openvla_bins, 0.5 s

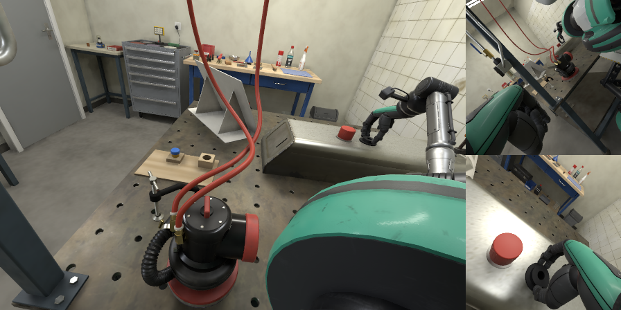R 481 -63 701, -13 82 56, 7 -55 83, 37, tips 12 21 123, 24 71 126, 6 73 125, -10 43 56, -22 42 51. L -440 230 -28, 13 58 81, -56 71 -43, 0, tips 21 -44 80, 17 -47 124, 6 -44 74, -10 -40 66, -22 -38 60. Base. Head -50 28. Camera 443, 11 -83 -55

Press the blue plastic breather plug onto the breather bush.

84 100 91 153 101 109 136 130 123 129 128 135 128 128 134 128 128 126 135 128 127 132 128 128 128 128 128 128 0 128 128 128 128 128 128 128 128 128 128 128 128 128 128 128 128 128 128 128 128
